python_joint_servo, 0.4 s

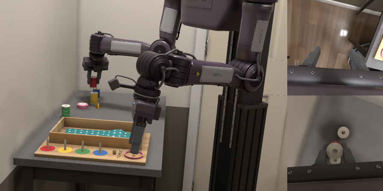R joints 6 0 46 90 65 -69 -16, 283 -587 97, -3 -35 -94, -100 10 0, 32. L joints -1 -2 10 103 -1 -90 -31, 481 278 137, 20 0 -98, -38 -92 -8, 70. Torso joints 870. Base. Camera 906 1138 522, -44 -86 -26, -89 45 6
right.servo_j([0.099, 0.002, 0.798, 1.579, 1.135, -1.200, -0.285])
right.gripper.move(0.032)
left.servo_j([-0.018, -0.035, 0.169, 1.795, -0.021, -1.570, -0.549])
left.gripper.move(0.070)
torso.move(0.870)
base.move(0.000, 0.000, 0.000)

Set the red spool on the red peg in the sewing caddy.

right.servo_j([0.021, -0.143, 0.550, 1.720, 1.130, -1.166, -0.412])
right.gripper.move(0.025)
